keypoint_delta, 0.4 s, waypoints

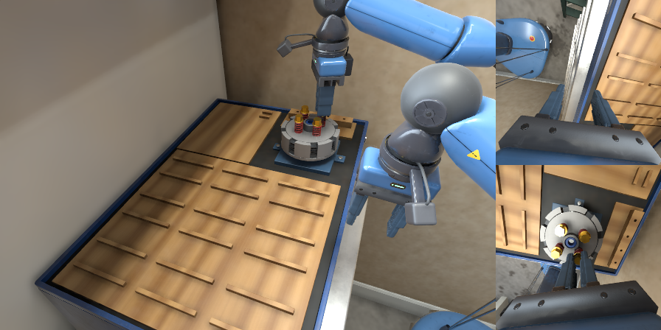R 146 356 617, 0 100 0, 0 0 100, 13. L 174 395 327, -10 99 9, -93 -13 34, 52. Base. Camera 476, -4 64 77, 100 6 0

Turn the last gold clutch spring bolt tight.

R500499500499501485500501515 L500500500 B500500500
